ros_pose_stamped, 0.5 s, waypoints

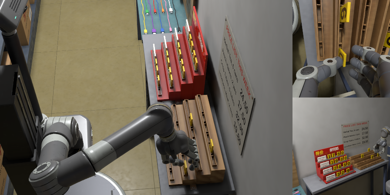R 505 -191 103, 31 -1 -95, 95 -4 31, 16, tips 0 -9 174, 30 31 178, 0 30 178, -30 30 178. Camera 291 -1091 1448, 7 68 -73, 99 -12 -2
pose: {position: {x: 0.5046, y: -0.1907, z: 0.1031}, orientation: {x: 0.712, y: 0.684, z: 0.111, w: 0.111}}
gripper: {position: 0.0160}
thumb: {thumb_x: 0.0000, thumb_y: -0.0088, thumb_z: 0.1741}
index: {index_x: 0.0303, index_y: 0.0307, index_z: 0.1780}
middle: {middle_x: 0.0000, middle_y: 0.0305, middle_z: 0.1778}
ring: {ring_x: -0.0303, ring_y: 0.0301, ring_z: 0.1777}

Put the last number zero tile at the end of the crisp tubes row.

pose: {position: {x: 0.5047, y: -0.1925, z: 0.0825}, orientation: {x: 0.713, y: 0.683, z: 0.110, w: 0.114}}
gripper: {position: 0.0152}
thumb: {thumb_x: 0.0000, thumb_y: -0.0091, thumb_z: 0.1741}
index: {index_x: 0.0303, index_y: 0.0309, index_z: 0.1780}
middle: {middle_x: 0.0000, middle_y: 0.0303, middle_z: 0.1780}
ring: {ring_x: -0.0303, ring_y: 0.0304, ring_z: 0.1778}
